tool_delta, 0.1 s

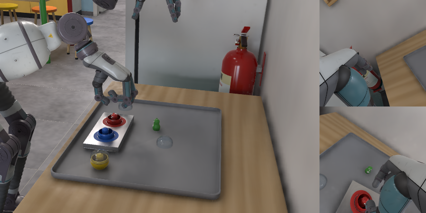R -114 479 1011, 0 100 0, 98 0 -21, 20, tips 24 31 141, 25 88 145, 8 55 103. L -3 276 1332, 0 100 0, -100 0 4, 119, tips 21 14 152, 30 -130 154, 6 -130 154. Camera 1324, 2 43 90, 100 -5 0

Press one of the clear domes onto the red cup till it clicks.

R500500500500500500579t499460512i506539509m500558550 L500500500
